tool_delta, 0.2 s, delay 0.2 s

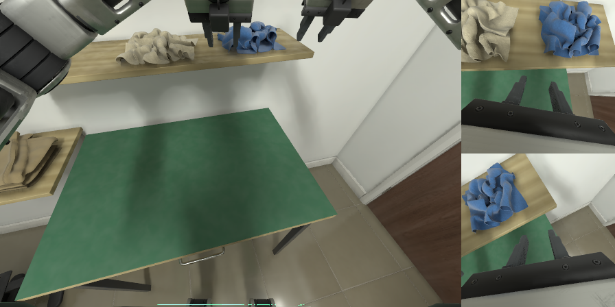R 193 129 480, -1 80 60, 100 3 -3, 41. L -17 131 447, 1 80 60, 100 0 -2, 46. Base. Head 0 50. Camera 1350, 0 77 64, 100 0 0

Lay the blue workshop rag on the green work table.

R557486535499503502500 L559513536500502500500 B500500500
